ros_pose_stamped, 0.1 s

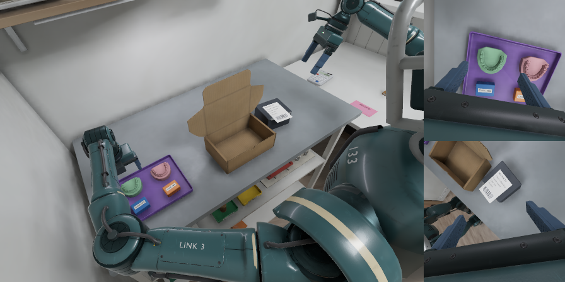R 495 -304 278, 13 41 -90, 80 -58 -15, 110. L 580 443 110, 17 -1 -99, -1 -100 1, 91. Base. Camera 43 389 717, 59 -32 -74, -55 -83 -7
right_pose: {position: {x: 0.4945, y: -0.3036, z: 0.2785}, orientation: {x: -0.875, y: -0.430, z: -0.156, w: 0.160}}
right_gripper: {position: 0.1100}
left_pose: {position: {x: 0.5801, y: 0.4434, z: 0.1102}, orientation: {x: 0.996, y: -0.007, z: 0.086, w: 0.005}}
left_gripper: {position: 0.0910}
base: {forward: 0.0000, left: 0.0000, turn_left: 0.000}

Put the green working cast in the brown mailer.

right_pose: {position: {x: 0.4945, y: -0.3038, z: 0.2784}, orientation: {x: -0.875, y: -0.431, z: -0.156, w: 0.160}}
left_pose: {position: {x: 0.5955, y: 0.4533, z: 0.0802}, orientation: {x: 0.996, y: -0.007, z: 0.089, w: 0.001}}
base: {forward: -0.0003, left: 0.0002, turn_left: 0.000}
